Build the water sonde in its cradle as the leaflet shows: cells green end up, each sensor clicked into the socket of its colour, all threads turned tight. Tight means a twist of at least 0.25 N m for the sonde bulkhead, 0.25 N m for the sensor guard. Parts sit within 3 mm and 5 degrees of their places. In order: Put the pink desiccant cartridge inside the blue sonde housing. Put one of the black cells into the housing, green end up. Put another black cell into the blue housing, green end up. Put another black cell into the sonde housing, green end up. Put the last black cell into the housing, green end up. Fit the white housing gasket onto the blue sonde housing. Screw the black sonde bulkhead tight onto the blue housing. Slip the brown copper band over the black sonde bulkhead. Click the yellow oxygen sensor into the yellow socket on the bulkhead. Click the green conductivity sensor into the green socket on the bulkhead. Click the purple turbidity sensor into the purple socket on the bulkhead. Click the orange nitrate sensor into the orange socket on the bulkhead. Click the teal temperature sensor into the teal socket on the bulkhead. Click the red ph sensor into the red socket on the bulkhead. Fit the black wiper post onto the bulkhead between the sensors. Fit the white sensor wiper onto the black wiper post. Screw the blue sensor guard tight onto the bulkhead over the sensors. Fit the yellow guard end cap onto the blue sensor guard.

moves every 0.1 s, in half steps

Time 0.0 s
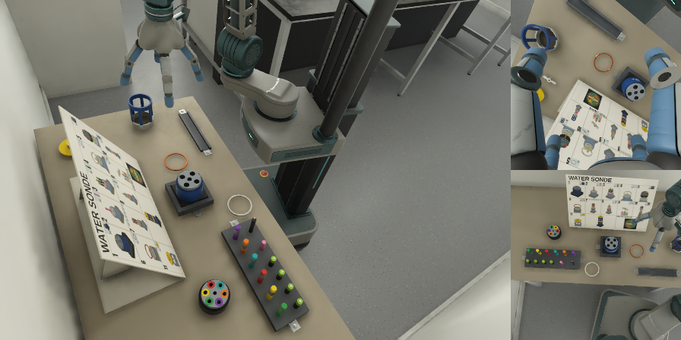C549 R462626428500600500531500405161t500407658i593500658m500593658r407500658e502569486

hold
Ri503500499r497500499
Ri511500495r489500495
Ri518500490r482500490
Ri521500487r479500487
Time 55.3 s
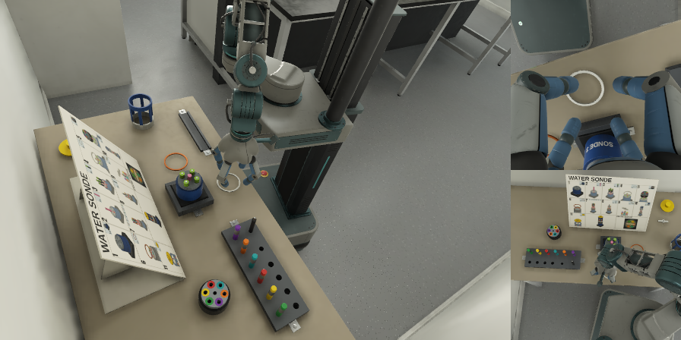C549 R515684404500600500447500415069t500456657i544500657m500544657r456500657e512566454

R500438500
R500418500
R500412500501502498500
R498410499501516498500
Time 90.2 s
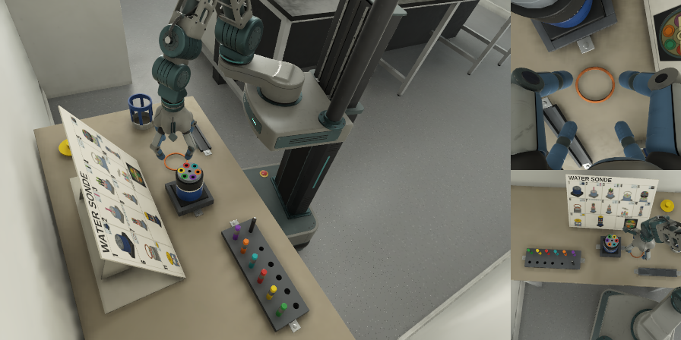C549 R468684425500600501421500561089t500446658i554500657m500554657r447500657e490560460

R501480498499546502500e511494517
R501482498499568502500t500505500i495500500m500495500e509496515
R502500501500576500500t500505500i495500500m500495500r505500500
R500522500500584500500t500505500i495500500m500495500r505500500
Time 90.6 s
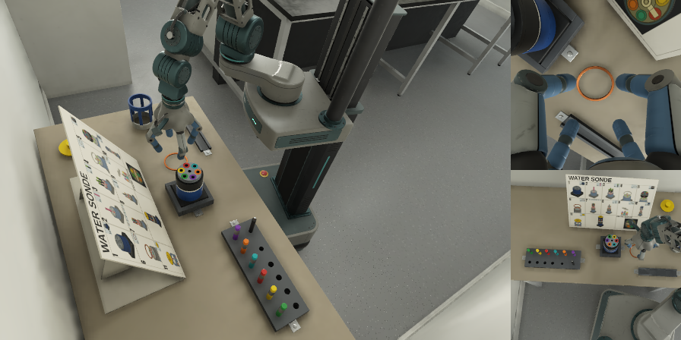C549 R468682425500600500460500592077t500453658i548500657m500548658r452500657e491559462

R500534500500596500500m500495500
R500540500500590500500t500507498i490500498m500490498r510500498
R502550501500568500500t500501500i499500500m500499500r501500500
R502556501500540500500i500500501m500500501
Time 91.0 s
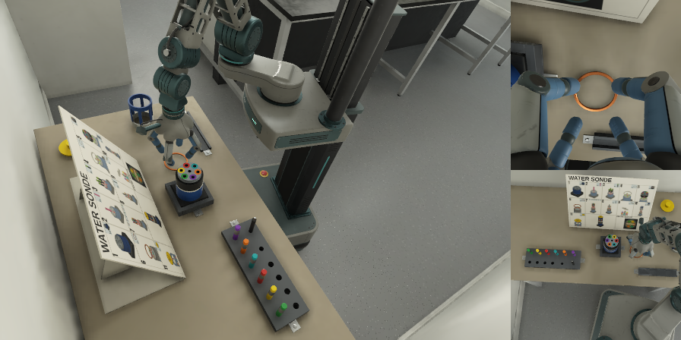C549 R468692425500600501517499599066t500458657i542500657m500542657r458500657e487563455

R502556501i503500501m500503501r497500501
R499542502
hold
R500504500
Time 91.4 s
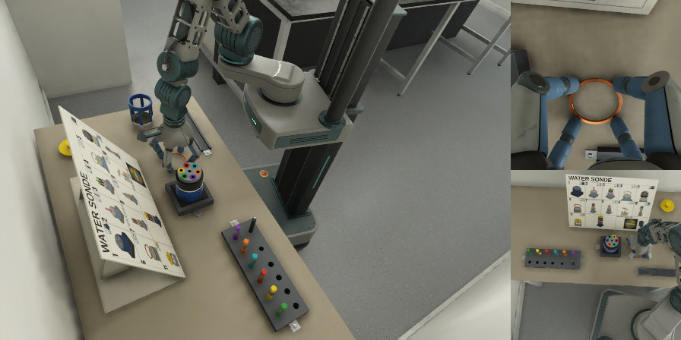C549 R468699425500600500520500598069t500457657i544500657m500544658r456500657e484568450

R500504500500500500500
hold
Rt500505500i495500500m500495500r505500500
R502502501
Rt500501500r501500500
Rt500502499i497500499m500497499r503500499
Rt500505499i492500498m500492498r508500498
hold
Rt500505499i492500498m500492498r508500498
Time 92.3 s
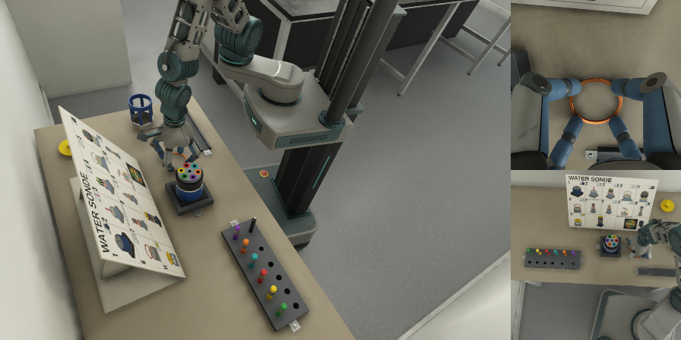C549 R468698425500600500520500598059t500461657i538500657m500539657r461500656e484567450

Rt500506498i492500498m500492498r508500498
Rt500506498i492500498m500492498r508500498
Rt500505499i490500498m500491498r509500498
Rt500506498i489500497m500489497r510500497
Rt500507499i488500497m500488497r512500497
Rt500508498i487500496m500487496r513500496
R502490501
R500464500
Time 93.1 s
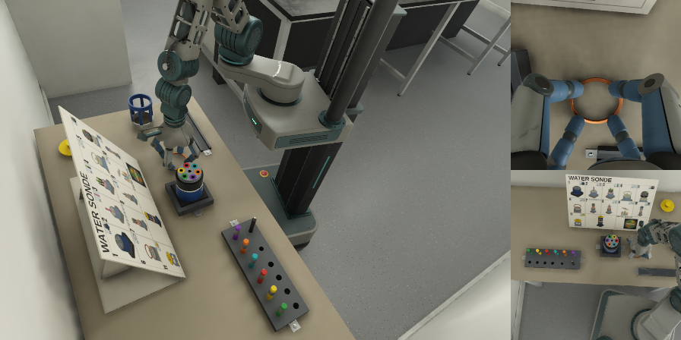C549 R468698425500600500520500598054t500464656i536500657m500537656r464500656e485567450

R500428500
R501400498500498500500
R507388485500492500500
R516388465503486499500
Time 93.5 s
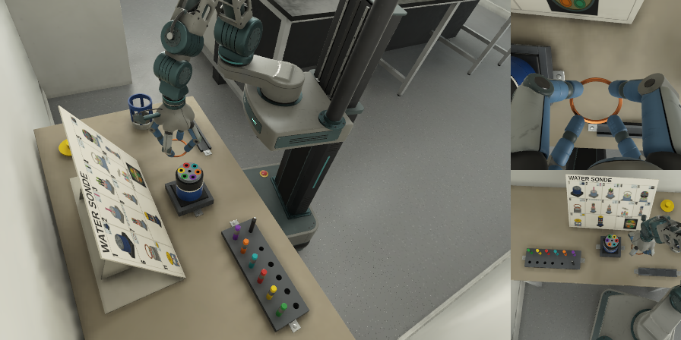C549 R469678424500600500518500598054t500464656i536500657m500537656r464500656e493557463

R526400441503482499500
R535416420501480498500
R541438407501480498500
R544460400500482500500
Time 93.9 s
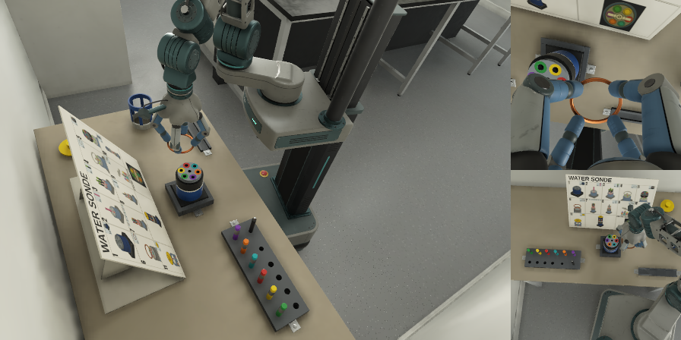C549 R475661411500600500506500600054t500464656i536500657m500537656r464500656e499554463

R540486409500484500500
R531514430500488500500
R518534457500492500500
R508544481
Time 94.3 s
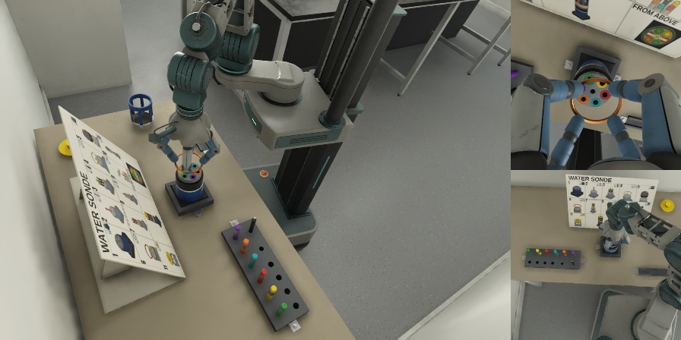C549 R483662393500600501495499600054t500464656i536500657m500537656r464500656e499556450

R502534497498498499500e493514486
R502516501
hold
hold
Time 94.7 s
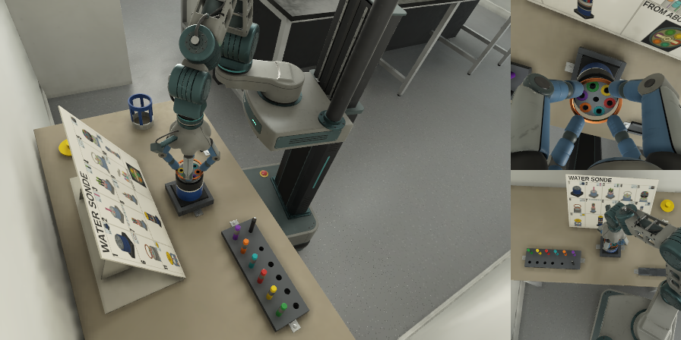C549 R483666392500600501494499600054t500464656i536500657m500537656r464500656e499558448

R499502502
R499506502
R500508500
R500510500
